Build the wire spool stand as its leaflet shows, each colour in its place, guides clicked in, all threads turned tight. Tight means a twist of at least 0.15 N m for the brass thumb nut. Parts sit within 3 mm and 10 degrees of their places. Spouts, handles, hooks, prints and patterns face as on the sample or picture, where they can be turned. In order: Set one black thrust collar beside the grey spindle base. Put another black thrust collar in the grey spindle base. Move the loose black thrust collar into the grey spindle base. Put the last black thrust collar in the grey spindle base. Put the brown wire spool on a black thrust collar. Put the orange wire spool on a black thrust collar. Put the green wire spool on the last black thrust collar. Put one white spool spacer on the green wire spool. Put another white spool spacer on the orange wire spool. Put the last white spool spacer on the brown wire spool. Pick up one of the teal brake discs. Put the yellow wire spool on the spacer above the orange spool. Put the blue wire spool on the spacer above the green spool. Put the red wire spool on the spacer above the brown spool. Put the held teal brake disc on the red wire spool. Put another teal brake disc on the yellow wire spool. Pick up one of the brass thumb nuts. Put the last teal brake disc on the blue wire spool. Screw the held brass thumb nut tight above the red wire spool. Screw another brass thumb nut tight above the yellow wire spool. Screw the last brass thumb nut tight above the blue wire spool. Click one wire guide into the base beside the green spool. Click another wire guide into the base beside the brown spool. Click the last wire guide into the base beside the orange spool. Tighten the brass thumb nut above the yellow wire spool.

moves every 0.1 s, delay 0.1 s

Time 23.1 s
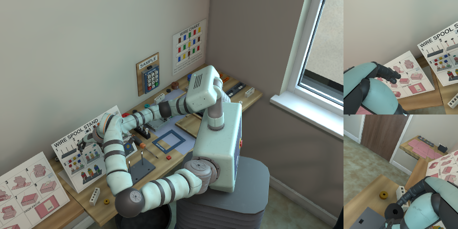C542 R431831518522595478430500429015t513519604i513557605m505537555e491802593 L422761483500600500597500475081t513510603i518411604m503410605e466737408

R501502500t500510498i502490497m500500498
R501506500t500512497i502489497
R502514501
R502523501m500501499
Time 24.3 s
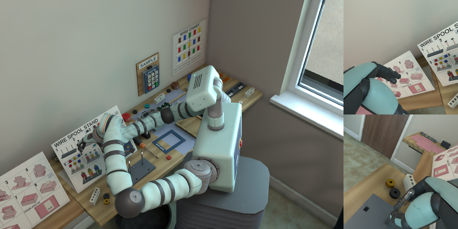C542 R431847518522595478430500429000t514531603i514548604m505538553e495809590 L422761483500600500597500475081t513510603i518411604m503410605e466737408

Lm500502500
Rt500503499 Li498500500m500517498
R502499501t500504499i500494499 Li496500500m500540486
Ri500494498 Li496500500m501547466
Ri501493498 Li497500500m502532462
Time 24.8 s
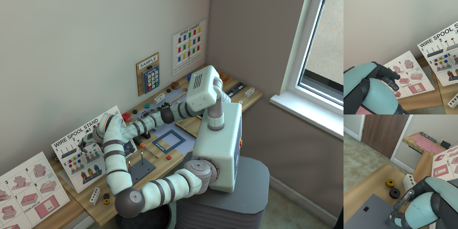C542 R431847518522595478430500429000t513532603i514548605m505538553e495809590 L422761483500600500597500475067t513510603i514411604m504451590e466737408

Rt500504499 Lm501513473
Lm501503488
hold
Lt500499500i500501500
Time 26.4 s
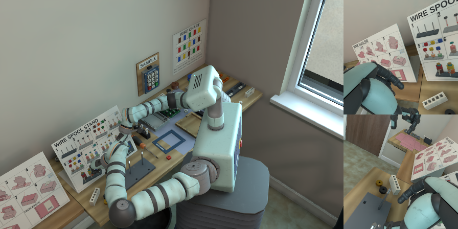C542 R442826539516595474417499445025t513513604i513566605m505537561e505801614 L421810492500598517600499503026t513487605i513434605m505464563e458759412

R525503548500513499500e542503532 L501551509505491501500
R525503547500513499500 L501551509505491501500
R525504547500513499500 L500551509505491501500
R525504547500513499500 L500550509506492501500
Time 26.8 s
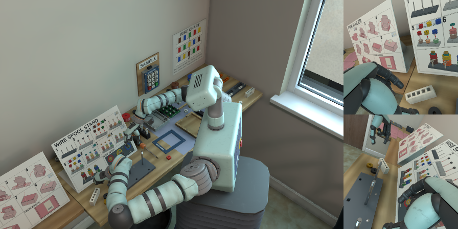C542 R452828560511595471407499463026t513513604i513566605m505536562e525801628 L421834497496597525599500517027t513488605i513433605m505464563e456775417

R524504547500513500500 L501547507505493502500
R524503547500513500500 L501542505504494502500e502531512
R525503546500513499500 L501532503502496501500
R525504546500513499500e548482512 L500520501
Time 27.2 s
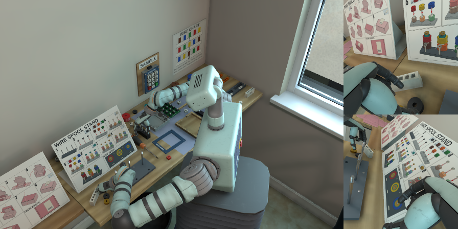C542 R463830581505595469402499482026t513513604i513566605m505536562e546794637 L421853500492595530597500526027t513488605i513433605m505464563e457789422

R525503546501513500500e545480507 L500509500
R525503546501513500500e543477505 L501502499
R525504546500513500500
R524504546500513499500
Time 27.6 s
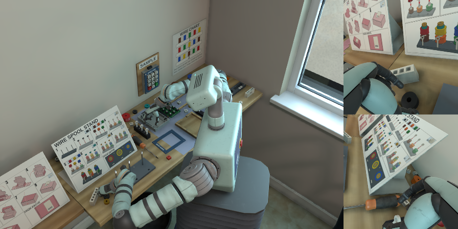C542 R473832602498595468400499502026t513513604i513566605m505536562e567783640 L421855500492595530597500526027t513488605i513433605m505464563e457791422

R524503546501513499500
R524503546501514500500e532481495
R525503546500514500500e530492492
R525503546500513500500
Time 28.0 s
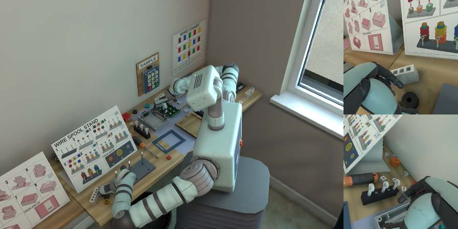C542 R483834622493595469403500523026t513513604i513566605m505536562e581774638 L421855500492595530597500526027t513488605i513433605m505464563e457791422

R525503546501513500500
R525504546501514499500
R525504546501514499500
R525504546500514500500
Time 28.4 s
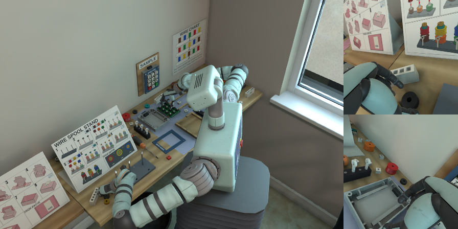C542 R494835643487595471409500542026t513513604i513566605m505536562e591774634 L421855500492595529597500526027t513488605i513433605m505464563e457790422

R525503546500514500500
R525503546501514500500
R525503546501514500500
R525504545500513500500
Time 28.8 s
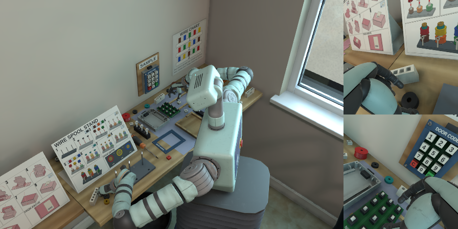C542 R504837664481595475420500560026t513513604i513566605m505536562e596777631 L421855500492595529597500526027t513488605i513433605m505464563e457790422

R523504546500514500500
R518504548501515499500
R506504548501516499500
R492504547500516500500
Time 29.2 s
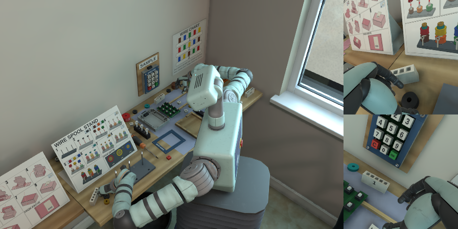C542 R511839685476595479434500576026t513513604i513566605m505536562e592779633 L421855500492595529597500526027t513488605i513433605m505464563e457790422

R479505543500515500500 L500499499501499500500
R469504538501514499500
R469505531501513499500 L501499499500500500500
R475509524501510500500
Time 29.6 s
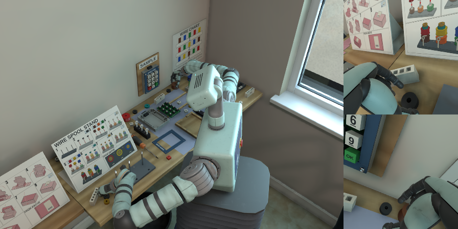C542 R500842703473595484452501588026t513513604i513566605m505536562e574783638 L421855500492595530596500527027t513488605i513433605m505464563e457791422

R483519514501506500500
R491529506501503500500
R496528501
R498520498i500501500
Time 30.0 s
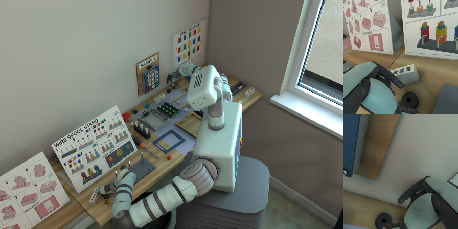C542 R495852708472595487457500590025t513513604i513565605m505536562e564793638 L421855500492595530596500526027t513488605i513433605m505464563e457791422

R498511498
R498504498i500503501
hold
hold
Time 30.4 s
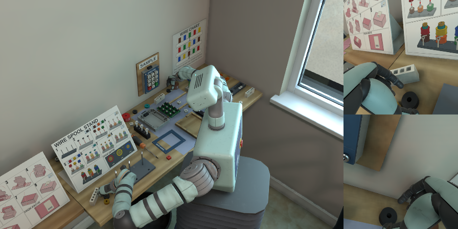C542 R495856707472595487457499590026t513512604i513566606m505536562e562795637 L421855500492595530596500527027t513488605i513433605m505464563e457791422

Ri500502500
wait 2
L500498498
hold
L501498499
hold
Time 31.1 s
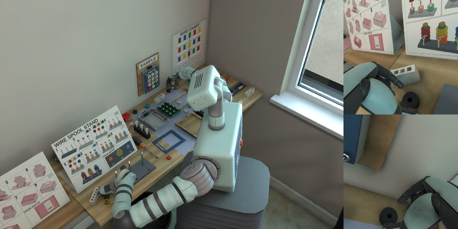C542 R495856707472595487457499590026t513512604i513566606m505536562e562795637 L421855500492595530596500526027t513488605i513433605m505464563e457790422

Ri500502499
R498499498t500501500i500499499 L500500499t500499500
R497502497t500506500i500495499m500500499 L498503499t500495500i500504500m500500499
R496505496t500510499i501491499m500500497 L497507500t500498500i500502500m500499500
R497506497499500499500t500500501i500501500m500500499 L498508500t500496500i500504500
R499506498t500501501i500500501m500500501 L500507499t499500500i499500500
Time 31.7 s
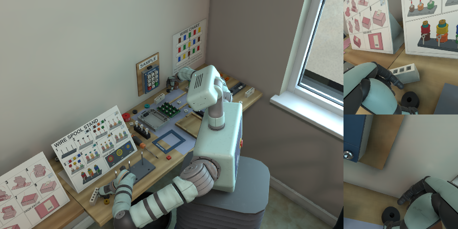C542 R494858707472595487457500590016t513519604i513559604m505536560e561796637 L420857500492595530596500526023t513485605i513435605m505463562e457792423

R500503498t500503501i500498501m500500502 L501504499t500495500i500505500
R500501498 Lt500495500i500505500m500501500
Rt500507500i500495500 Li500505500
Rt500504499i500498500 Lt500495500i500505500
